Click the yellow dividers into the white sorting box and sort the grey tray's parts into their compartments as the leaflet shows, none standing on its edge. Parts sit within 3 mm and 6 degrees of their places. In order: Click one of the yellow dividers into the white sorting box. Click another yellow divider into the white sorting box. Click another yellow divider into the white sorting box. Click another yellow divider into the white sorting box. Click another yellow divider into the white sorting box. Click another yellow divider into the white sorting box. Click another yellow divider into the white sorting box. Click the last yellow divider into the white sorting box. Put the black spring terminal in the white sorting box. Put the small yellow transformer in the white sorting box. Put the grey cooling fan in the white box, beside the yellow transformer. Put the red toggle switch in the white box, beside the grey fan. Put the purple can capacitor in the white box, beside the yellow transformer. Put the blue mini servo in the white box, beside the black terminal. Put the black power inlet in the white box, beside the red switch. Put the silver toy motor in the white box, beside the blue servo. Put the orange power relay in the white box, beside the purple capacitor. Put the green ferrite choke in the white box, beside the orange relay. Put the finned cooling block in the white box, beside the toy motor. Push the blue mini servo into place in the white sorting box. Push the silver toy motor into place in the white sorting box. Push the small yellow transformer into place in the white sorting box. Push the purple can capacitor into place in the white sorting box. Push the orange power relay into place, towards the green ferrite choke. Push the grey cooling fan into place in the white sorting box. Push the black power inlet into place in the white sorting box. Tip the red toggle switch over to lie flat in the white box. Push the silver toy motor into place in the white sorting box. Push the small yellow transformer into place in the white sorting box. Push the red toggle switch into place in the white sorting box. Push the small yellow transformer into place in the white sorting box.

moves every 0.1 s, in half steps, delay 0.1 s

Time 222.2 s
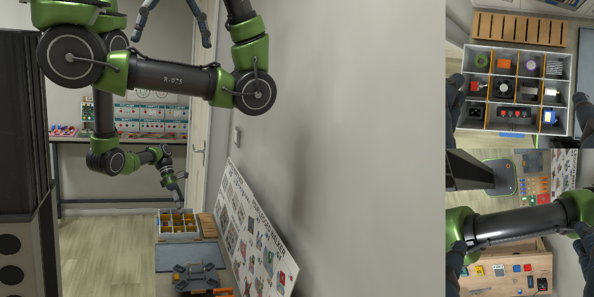C518 R472505443500600500599500517126t500425646i512574647m488574647e515531452 L466680601537593506517500401126t500575645i512426646m488426647e405611537

L447482448
L443480441
L443482441
L453486451
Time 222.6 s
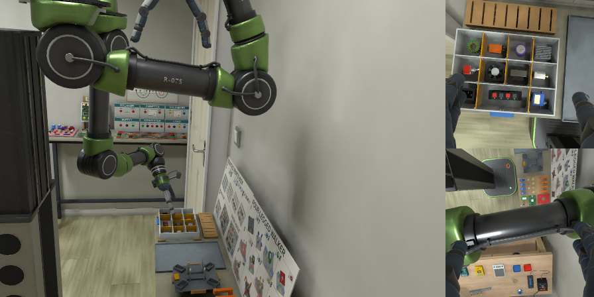C518 R472505443500600500599500517126t500425646i512574647m488574647e515531452 L457677592537593506517500401126t500575645i512426646m488426647e401610525

L464490465
L480494480
hold
hold
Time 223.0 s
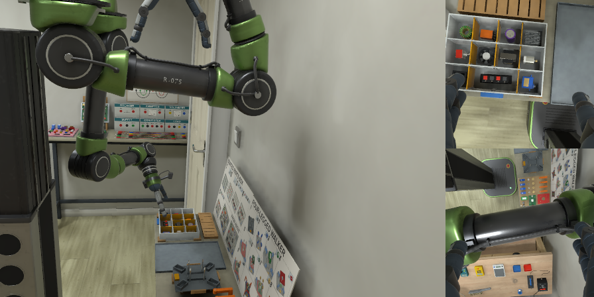C518 R472505443500600500599500517126t500425646i512574647m488574647e515531452 L452675586537593506517500401126t500575645i512426646m488426647e399609519

hold
hold
hold
hold
